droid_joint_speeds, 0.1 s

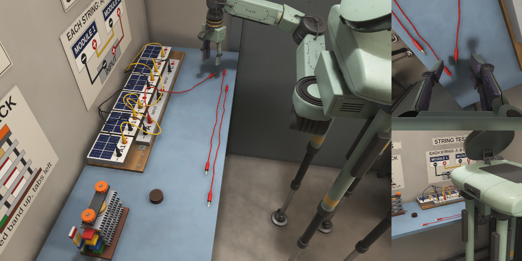R joints 99 105 -76 95 -71 101 -54, 562 -369 95, 3 5 -100, 81 -58 -1, 52. Torso joints 574. Camera 499 699 806, 8 -67 -74, -99 -12 -1

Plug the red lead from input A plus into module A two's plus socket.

[0.03, -0.02, -0.18, 0.15, -0.14, -0.17, -0.20, 0.57, -0.006]
